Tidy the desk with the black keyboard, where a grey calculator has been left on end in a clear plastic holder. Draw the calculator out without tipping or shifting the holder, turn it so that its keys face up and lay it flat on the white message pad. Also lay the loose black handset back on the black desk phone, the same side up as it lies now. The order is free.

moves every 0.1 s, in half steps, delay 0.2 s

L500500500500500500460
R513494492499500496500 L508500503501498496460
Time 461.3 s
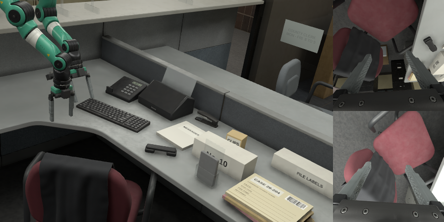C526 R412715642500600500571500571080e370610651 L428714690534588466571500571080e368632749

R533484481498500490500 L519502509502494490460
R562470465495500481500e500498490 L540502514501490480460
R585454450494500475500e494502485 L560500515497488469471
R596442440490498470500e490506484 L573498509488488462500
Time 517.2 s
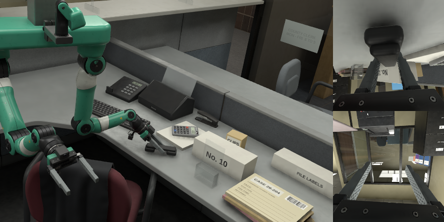C526 R462688495564516425577488563080e388711580 L529772696576564492510500600036e430735670

L500420500
L500444500500500500500
hold
hold
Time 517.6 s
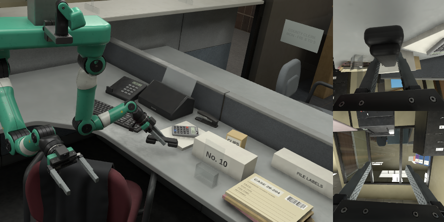C526 R462688495564516425577488563080e388710580 L529760696576564493509500600036e431735671

hold
hold
B500500501
B496501507
B489502519
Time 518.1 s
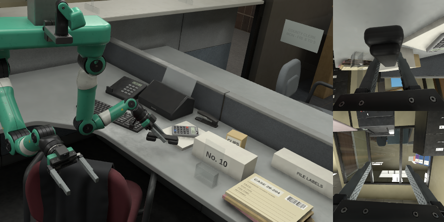C526 R462688495564516425577488563080e388710580 L529759697576564493509500600036e432735672

B480504534
B472506548
B465508559
B459508568
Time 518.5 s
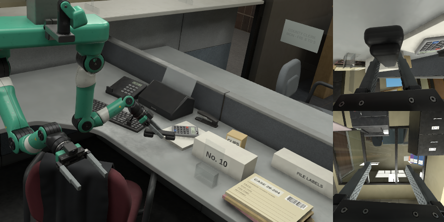C526 R474688511572516432570488571080e392710587 L520759719577564501499500600036e427735681

B455508575
B453508579
B453508580
B454508578
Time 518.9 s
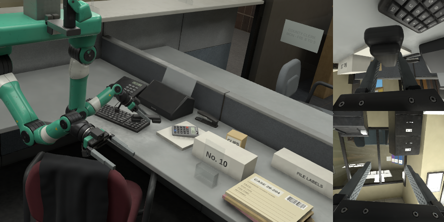C526 R492688543583516447555488582080e398710604 L499759756575564515480500598036e413735704

B457508573
B462507565
B468506555
B475505543
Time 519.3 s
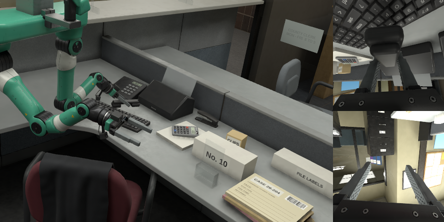C526 R506688587593516467535488593080e400710622 L464759795570564532459500591036e394735724

B483504530
B491502515
hold
hold
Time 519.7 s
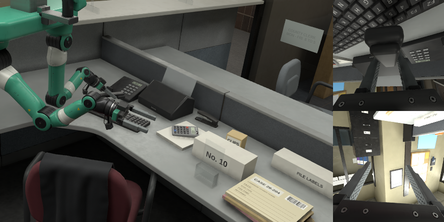C526 R508688601595516474528488595080e399710631 L450759806567564537452500588036e384735731

hold
hold
hold
hold
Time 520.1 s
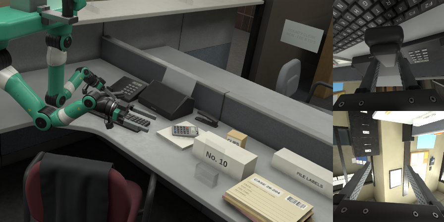C526 R508688601595516474528488595080e399710630 L451759805567564537452500588036e384735730

L498494526503494496500
L494488554507488493500
L490482592510480489500
L488476618512474486500
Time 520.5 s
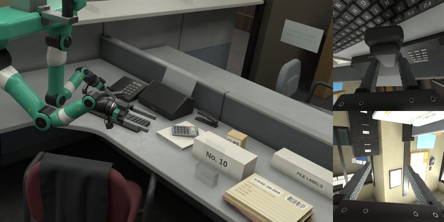C526 R508688601595516474528488595080e399710630 L450758810567562540449500586036e385736732

L486476633514470486500
L485476639515466484500
L484478641514466486500
L482480643515464484500
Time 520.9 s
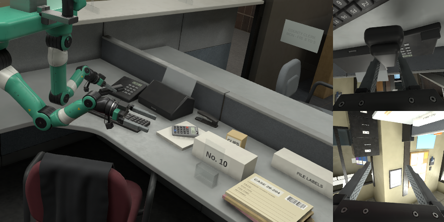C526 R508688601595516474528488595080e399710630 L449755827565555552438499579036e388736740

L482480643514464486500
L481480639514466486500
L483480623512470488500
L485482599510474489500
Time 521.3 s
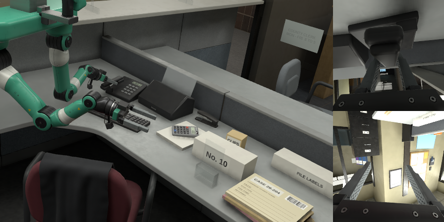C526 R508688601595516474528488595080e399710630 L446752849558546567425499566036e391734751

L490488565
hold
hold
hold
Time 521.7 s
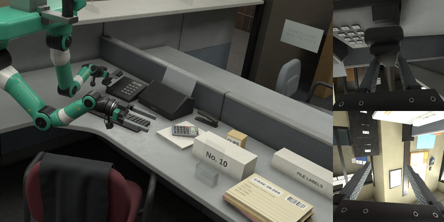C526 R508688601595516474528488595080e399710630 L444750862553540575418500558036e393732758

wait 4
L502500500
hold
hold
hold
L518500525
L535504548
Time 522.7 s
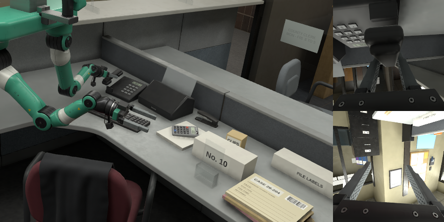C526 R508688601595516474528488595080e399711630 L445750862552540575418500557036e394732758

L552508571
L553514575
L543528559
L528542539
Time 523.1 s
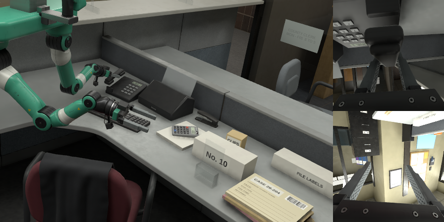C526 R508688601595516474528488595080e399710630 L450751869552540575418500557036e398728767

L513548520
L505546507
L502540502
L500532500
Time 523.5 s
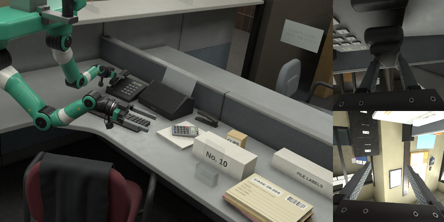C526 R508688601595516474528488595080e399710630 L455758876552540575418500557036e400725773

L500522500
L498512500
hold
hold
